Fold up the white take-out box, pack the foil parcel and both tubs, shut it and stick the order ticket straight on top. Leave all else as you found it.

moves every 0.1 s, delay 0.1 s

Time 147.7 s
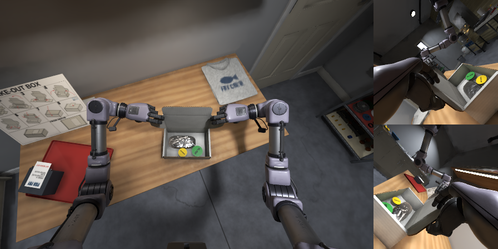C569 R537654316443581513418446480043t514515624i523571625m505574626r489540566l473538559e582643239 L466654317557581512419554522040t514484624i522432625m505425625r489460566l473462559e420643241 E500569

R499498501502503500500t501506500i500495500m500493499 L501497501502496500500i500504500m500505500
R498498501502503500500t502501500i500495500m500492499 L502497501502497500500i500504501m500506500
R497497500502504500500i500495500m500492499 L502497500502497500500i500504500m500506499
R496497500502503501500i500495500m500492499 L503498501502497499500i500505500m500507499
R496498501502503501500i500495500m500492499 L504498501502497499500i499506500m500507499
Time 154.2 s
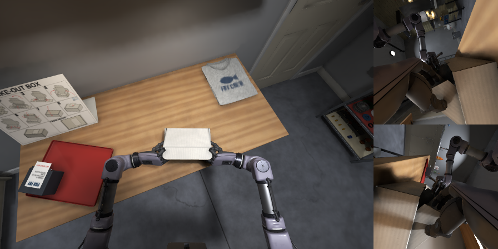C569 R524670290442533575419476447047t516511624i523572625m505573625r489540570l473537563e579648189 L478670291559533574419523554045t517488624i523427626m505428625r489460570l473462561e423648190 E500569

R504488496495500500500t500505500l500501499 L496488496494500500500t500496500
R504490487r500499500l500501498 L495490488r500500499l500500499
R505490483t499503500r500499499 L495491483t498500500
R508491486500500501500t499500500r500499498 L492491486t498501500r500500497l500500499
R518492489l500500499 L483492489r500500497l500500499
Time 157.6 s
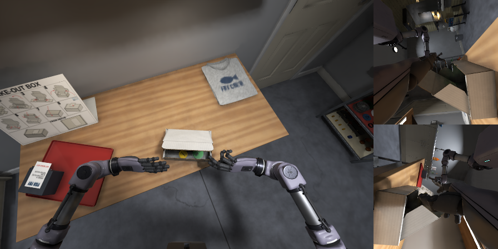C569 R540661281442536573419473449042t572578592i529634606m505637617r485593622l468567603e611629186 L462661282559537572419526553030t555396574i530357597m505347603r480356597l456378585e390630187 E500569

Rt489514490i501506494m500510490
Rt494504498r499508492l498508493
R496496500498500499500t497502498r500503497l499506494 L501496501497500500500
R484485502493501498500t498502499 L506482504490500501500
R473475504488502498500 L510469507484500501500
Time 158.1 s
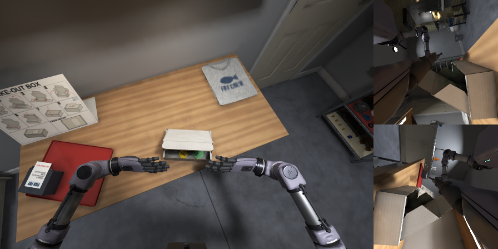C569 R539660281442538572418472449030t556603575i530643597m505654602r480644598l456621587e609631185 L463660282559539570419528552030t555396574i530357597m505347603r480356597l456378585e389630188 E500569

R467475506486503498500 L511469509481500501500m500500499
R466480506485504497500 L512476509481500501500
R466485506484504497500 L513482509480500502500m500500499
R467491507484504497500 L512485510480500502500m500501500
R467498507484504497500 L513488510480500501500m500501500
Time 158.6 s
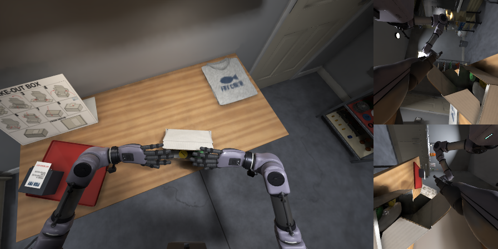C569 R522651284448558563414465462030t556604574i530643597m505654602r480645598l456622585e570649189 L469648286558562553418541541028t555396574i530357597m505350606r480356597l456378585e398639198 E500569

R470503506486503498500 L512491510480500501500m500496495
R481503503491501499500 L512493509479500501500
R494501501496500499500 L513494510480500501500
L514496509480500501500
L513499509480500502500m500501500
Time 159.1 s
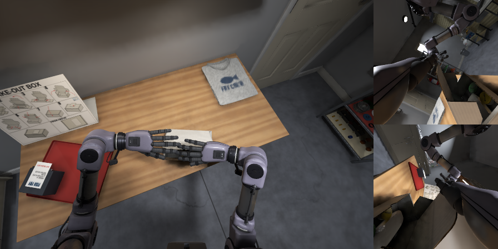C569 R512652285452569554412462471030t556604574i530643597m505654602r480645598l456622585e545651194 L475644289556577530417550526028t555396574i530357597m505349606r480356597l456378585e413647210 E500569

L512501510480500502500
L512502510481499502500m500497496
L512504510481499502500
L512505510480500502500
L512507510480500502500
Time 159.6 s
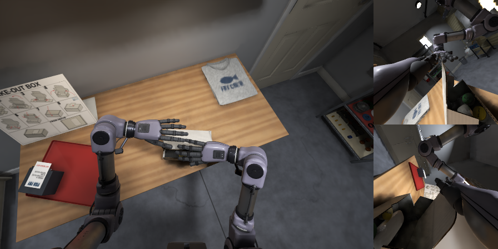C569 R512652285452569554412462471030t556604574i530643597m505654602r480645598l456621587e545651194 L482645293554584498416554505028t555396574i530355596m505350607r480356597l456378585e433650227 E500569

L512509510480500502500
L512511510481500501500
L512512510481499502500
L512514510481499502500
L513516509481500502500
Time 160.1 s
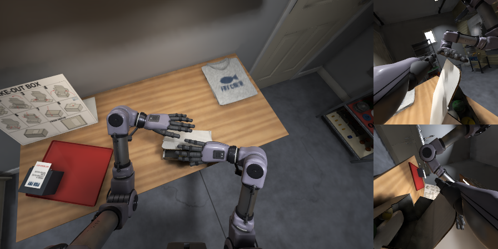C569 R512652285452569554412462471030t556604574i530643597m505654602r480645598l456622585e545651194 L487650297552581471414550487028t555396574i530357597m505350606r480356597l456378585e443649234 E500569

L512519509481500502500
L512521510481500501500
L512522510481500501500
L512525509481499502500
L512529509481499502500
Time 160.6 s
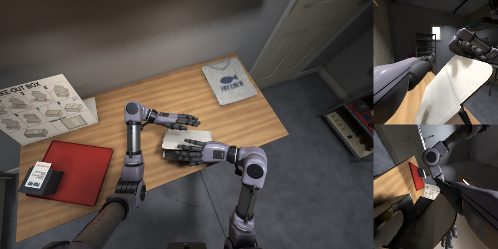C569 R512652285452569554412462471030t556604574i530643597m505654602r480645598l456622585e545651194 L494661301549565442413539470028t555396574i530357597m505350606r480356597l456378585e450645245 E500569

L512533509482500502500
L511537509483500502500
L510539508485499502500
L506530504489499501500
L503512501
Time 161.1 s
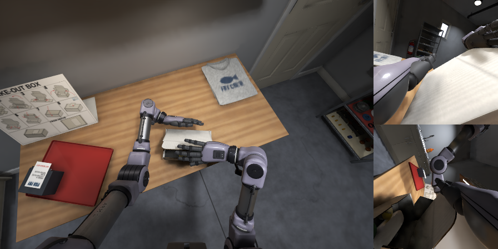C569 R512652285452569554412462471030t556604574i530643597m505654602r480645598l456622585e545651194 L500677305548546425412526460028t555396574i530357597m505350606r480356597l456378585e453638256 E500569

L500503500
hold
hold
B497503495
B492507485
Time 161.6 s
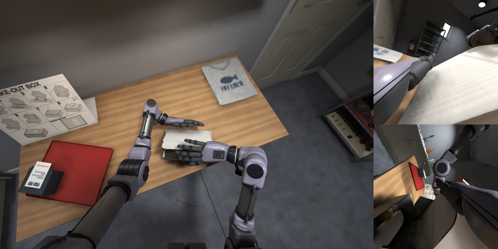C569 R512652285452569554412462471030t556604574i530643597m505654602r480645598l456622585e545651194 L500680305548544424412524458028t555396574i530357597m505350606r480356597l456378585e453636259 E500569

B490510479
Lm500501500 B492508484
Lm500497496
Lm500496495
hold
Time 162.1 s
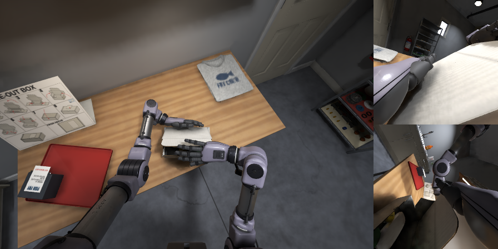C569 R512652285452569554412462471030t556604574i530643597m505654602r480645598l456622585e545651194 L500680305548544424412524459027t555396574i530357597m505351608r480356597l456378585e453636259 E500569

hold
L500500500
Lm500501500
Lm500497496
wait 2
R500511509 L500508493502500500500
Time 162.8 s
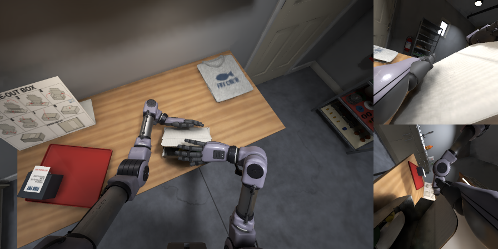C569 R512652285452569554412462471030t556604574i530643597m505654602r480645598l456622585e545651194 L500680305548544424412524458028t555396574i530357597m505351607r480356597l456378585e453636259 E500569

R500522515 L500514486504500500500
R500524508 L500512488
R501520496
R501519491 Lm500498496
R500521491500500500500 Lr500501501
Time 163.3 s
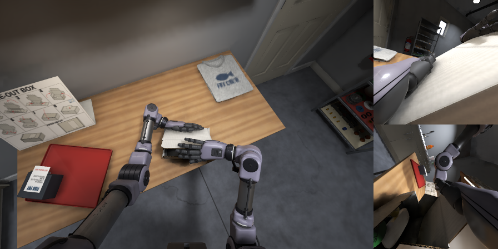C569 R512661287452569554412462471030t556604574i530643597m505654602r480645598l456622585e548651193 L500684302548547426412526459029t555396574i530357597m505348604r480355596l456378585e453639255 E500569

R499522495 Lm500498496r500501502
R499525498501500500500 Lm500498496
R499527500502500500500 L500502497500500500500m500498496r500503504
R499529499503500500500m500500501 L501503496502500500500m500498496r501506507
R498528503504500500500 L501506494505501500500m500498495r501507509
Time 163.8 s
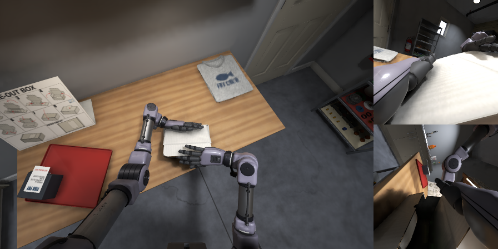C569 R513671284452566557412463469030t556604574i530643597m505654601r480645598l456622585e550650187 L500683303549548427413527459029t555396574i530357597m505347603r479350591l456377585e453639255 E500569

R498527509505500500500 L501508494507501500500r501507509l500501501
R498524514504501500500m500497503 L501508494507501500500m500499497r501506508
R498521514502500500500m500496504 L501508493505501500500m500501500r501509511
R499519512502500500500r500498502 L501507494503501499500m500502503r501510512
R499519512503501500500m500501498 L501507494502501499500m500503504r501511512
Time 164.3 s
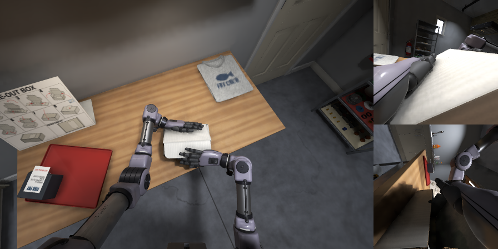C569 R512681287451560563413466465029t556604574i530643597m505651604r480648594l456622585e552651188 L500685303548558434412531463031t555396574i530357597m505345598r479351592l456378585e453641252 E500569

R500518508 L501508494502501500500m500503504r501511512
R500517505m500504495 L500508494502501500500m500504505r501511512
R500516505497501498500m500503496l501496505 L500508495503501500500m500504505r501511512
R500515506495501498500r501494507 L500508495504501500500m500504505r501512512
R499509504495501499500m500503497r501494507 L500507495m500502503r501512512
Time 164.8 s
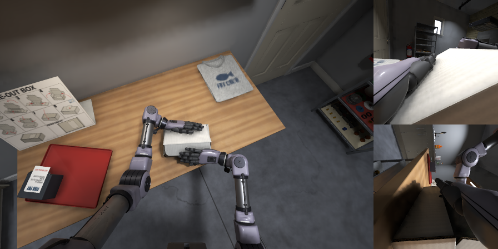C569 R512691291451558565413467463029t556604574i530643597m505653602r480646595l455626579e553652193 L500687304550564441413536466030t555396574i530357597m505347601r480353595l456378585e454642249 E500569

R500504502m500501500r500497503 Lm500502503r501512512
Rr500501500l501494508
Rr500502498l502493508 Lm500501502r501512512
Rl502492509 L499506495498502501500
R499503502496501499500l502492510 L499507495502502501500r501513513
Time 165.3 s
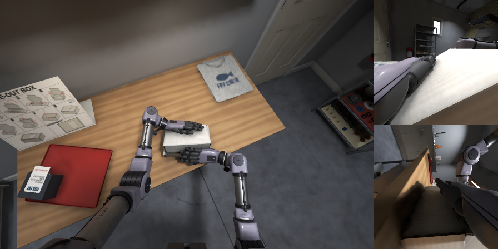C569 R512692291450559564413466464030t556604574i530643597m505654602r480644598l455626580e554652194 L501687304550565442413537467030t555396574i530357597m505346602r480354596l456378585e454642249 E500569

R499506502l502491511 L499509496507502501500m500503503
R499507500495502499500l502490511 L499510497510501502500m500504504
R499507497495502499500 L499511497512501502500m500503503r502513513
R499507494494501499500l502492508 L499512497513502502500m500501500
R500507492493501500500l502493507 L499512498513502502500m500501501
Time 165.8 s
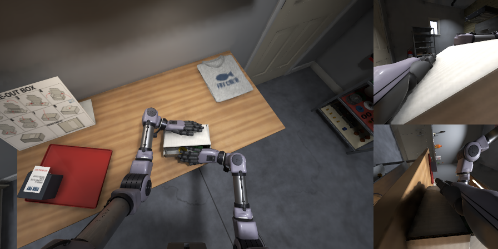C569 R512694291451561562413466465030t556604574i530643597m505654602r480644598l456621586e553652194 L501689305550573453413542473030t555396574i530357597m505347603r480356598l456378585e454644246 E500569

R500503491493501500500l501495505 L499512498513501502500t501500500
R500498490494502500500l501497503 L499513498513501501500t498499500
R500494491l500498502 L499513499515501501500t500500501m500500501
R502493490497501500500 L499515499516501501500m500500499r501509509
R504490487 L499516500517501501500t499500501r501509508
